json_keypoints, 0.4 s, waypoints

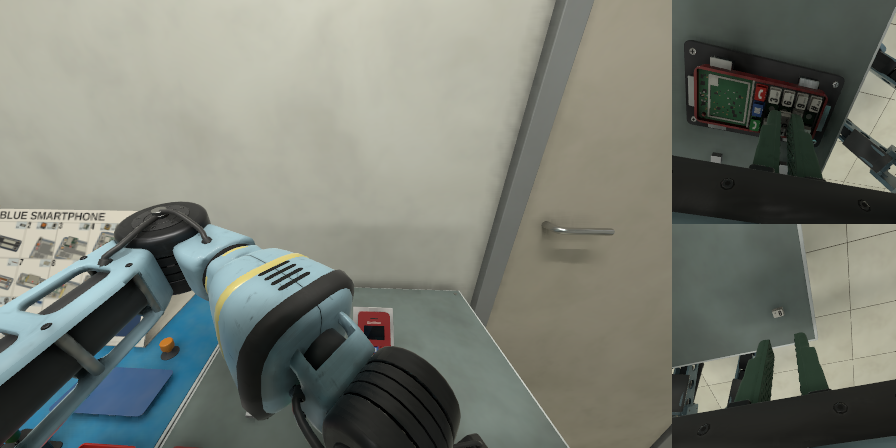R 383 -231 90, 0 0 -100, 33 -94 0, 22. L 327 34 49, -1 0 -100, -95 -33 1, 8. Base. Head 22 22. Camera 232 35 437, 86 35 -38, 37 -93 0
{"right": {"points": [383.5, -230.8, 209.8, 376.3, -211.1, 89.8, 390.2, -250.4, 89.8]}, "left": {"points": [328.2, 33.5, 168.9, 313.9, 29.1, 49.0, 340.7, 38.3, 48.8]}, "base": [0.0, 0.0, 0.000], "head": [0.383, 0.385]}

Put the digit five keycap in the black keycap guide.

{"right": {"points": [383.4, -230.2, 209.7, 376.2, -210.5, 89.7, 390.1, -249.7, 89.7]}, "left": {"points": [327.7, 32.2, 165.2, 314.8, 28.2, 45.3, 338.8, 36.5, 45.2]}, "base": [0.0, -0.3, 0.000], "head": [0.380, 0.386]}
